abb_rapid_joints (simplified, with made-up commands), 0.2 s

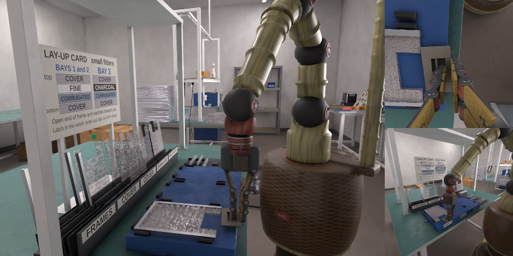R joints -8 5 39 97 0 40 -36, 528 67 823, -1 0 -100, -68 73 0, 7. Torso joints 109. Base. Camera 1003 461 1152, -63 -76 -17, -77 64 -2
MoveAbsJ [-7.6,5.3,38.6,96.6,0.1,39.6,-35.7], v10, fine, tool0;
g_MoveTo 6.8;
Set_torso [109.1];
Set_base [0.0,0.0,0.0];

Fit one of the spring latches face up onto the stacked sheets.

MoveAbsJ [-7.5,6.3,38.5,95.7,0.5,39.7,-37.5], v40, fine, tool0;
g_MoveTo 0.0;
